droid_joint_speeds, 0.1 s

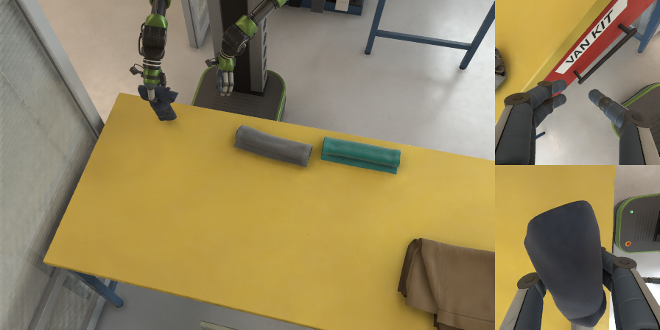R joints -15 -3 100 -14 -55 -160, 523 -132 936, 8 -1 -100, -100 3 -8, 2, tips 0 -9 144, 12 10 146, -12 11 146. L joints -34 -21 94 20 -58 56, 352 57 808, 61 1 -80, -62 -62 -48, 30, tips 0 24 146, 12 -23 146, -12 -23 147. Torso joints 778. Base. Camera 1441 471 2328, -45 -14 -88, -23 97 -3

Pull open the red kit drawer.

[0.04, -0.01, 0.01, 0.00, 0.00, 0.00, 1.00, 0.000, 0.000, 0.000, 0.000, 0.000, 0.000, 0.000, 0.000, 0.000, -0.45, 0.13, -0.32, -0.54, 0.19, 0.16, 0.76, 0.000, 0.000, 0.000, 0.000, 0.000, 0.000, 0.000, 0.000, 0.000, 0.000, 0.000, 0.000, 0.00]
